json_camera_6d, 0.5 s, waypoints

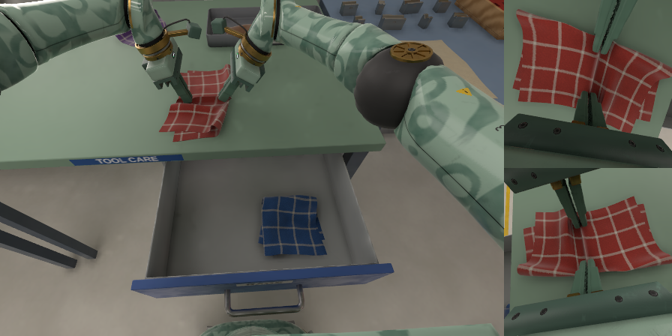R -70 -182 596, -55 49 67, -7 -83 55, 2. L -163 -178 593, 24 52 82, 7 83 -55, 4. Base. Head -3 56. Camera 1270, 0 -56 -83
{"right": {"position": [-0.070, -0.182, 0.596], "rotation": [-0.831, -0.259, -0.492, -0.069, -0.830, 0.554], "gripper": 0.002}, "left": {"position": [-0.163, -0.178, 0.593], "rotation": [0.967, -0.191, -0.168, 0.069, 0.831, -0.552], "gripper": 0.004}, "base": [0.000, 0.000, 0.000], "head": [-0.053, 0.979]}

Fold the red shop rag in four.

{"right": {"position": [-0.069, -0.192, 0.582], "rotation": [-0.835, -0.257, -0.486, -0.068, -0.829, 0.555], "gripper": 0.001}, "left": {"position": [-0.165, -0.188, 0.580], "rotation": [0.968, -0.189, -0.164, 0.068, 0.828, -0.557], "gripper": 0.000}, "base": [0.000, 0.000, 0.000], "head": [-0.053, 0.978]}
